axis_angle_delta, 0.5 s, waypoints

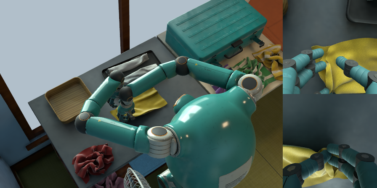R 354 206 836, 0 3 -100, 2 100 3, 0, tips 0 -6 144, 12 3 145, -12 3 146. L 452 203 847, 0 3 -100, -2 -100 -3, 17, tips 0 18 143, 12 -18 148, -12 -13 146. Base. Camera -393 620 2466, 43 -29 -85, -53 -85 2

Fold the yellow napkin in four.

right position: -0.2 1.3 -3.2; rotation: 0.39 0.05 0.92 0.9; thumb: 0.0 2.2 -1.3; index: 0.0 -1.5 -0.9; middle: 0.0 -1.9 -1.1
left position: 0.0 0.1 -1.7; rotation: 0.08 -0.21 0.97 0.5; gripper: 3.4; thumb: 0.0 0.8 0.2; index: 0.0 -0.7 -0.1; middle: 0.0 -1.2 0.1
base: 0.0 0.0 0.0
